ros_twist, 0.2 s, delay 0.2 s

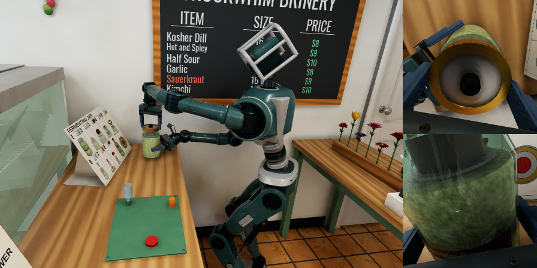R 604 107 862, 61 78 -14, 78 -62 0, 100. L 602 103 976, -1 -1 -100, 99 13 -1, 91. Base. Camera -183 1214 1454, 37 -86 -36, -91 -42 5

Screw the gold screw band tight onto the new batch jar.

right_twist: {linear: {x: 0.000, y: 0.000, z: 0.000}, angular: {x: 0.00, y: 0.00, z: 0.00}}
right_gripper: {position: 0.090}
left_twist: {linear: {x: 0.000, y: 0.000, z: -0.003}, angular: {x: -0.01, y: -0.02, z: -1.95}}
left_gripper: {position: 0.081}
cmd_vel: {linear: {x: 0.000, y: 0.000}, angular: {z: 0.00}}
